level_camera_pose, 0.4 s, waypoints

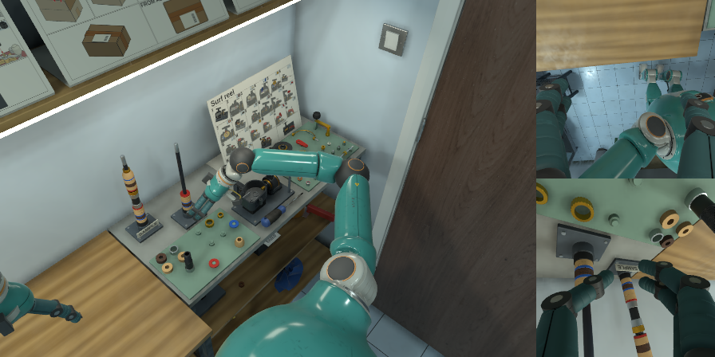R -205 942 832, -62 78 -7, -15 -20 -97, 28, tips 0 -23 145, 12 23 146, -12 23 146. L -376 662 296, 0 100 0, 77 0 64, 126, tips 0 75 145, 12 -74 147, -12 -74 147. Base. Camera 1058, 1 70 72, 100 -1 0
R449736458438578493485480403028t500500500i500500500m500500500 L406665324500600500577500564126t500500500i500500500m500500500 B500500500

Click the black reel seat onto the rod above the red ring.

R446739424436577498478479405028t500499500i500499501m500498500 L406666324
